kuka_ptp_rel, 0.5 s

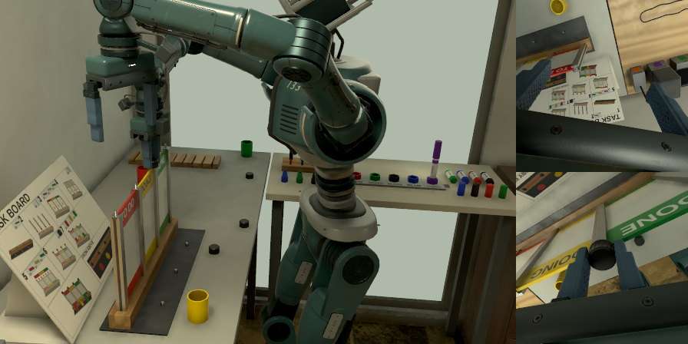R joints 113 15 -111 90 -67 77 99, 457 -23 281, 0 0 -100, -51 -86 0, 28. L joints 142 40 -133 67 -54 101 151, 496 354 489, 0 0 -100, 70 71 0, 110. Torso joints 485. Base. Camera 449 1257 763, -19 -91 -37, -98 19 3

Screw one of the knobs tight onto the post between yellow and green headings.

R: PTP_REL {A1 -0.03, A2 -0.03, A3 0.01, A4 -0.04, A5 -0.02, A6 -0.03, A7 0.19}
R: GRIP(44.4)
